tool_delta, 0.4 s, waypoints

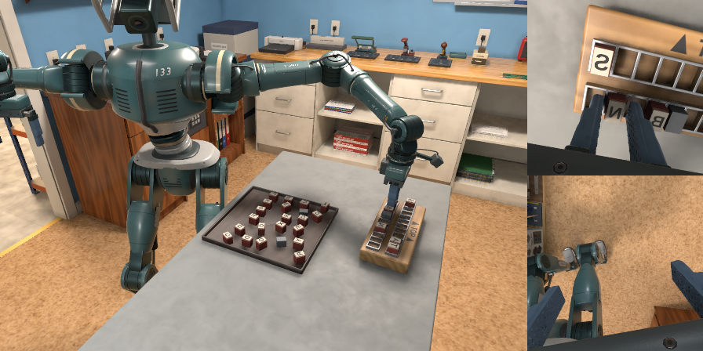R -660 413 916, 0 100 0, -100 0 9, 110. L 346 569 852, 0 100 1, -49 1 -87, 25. Base. Camera 1488, 0 50 87, 100 1 0

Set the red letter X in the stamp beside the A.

R500500500 L498501483500500499500 B499500500
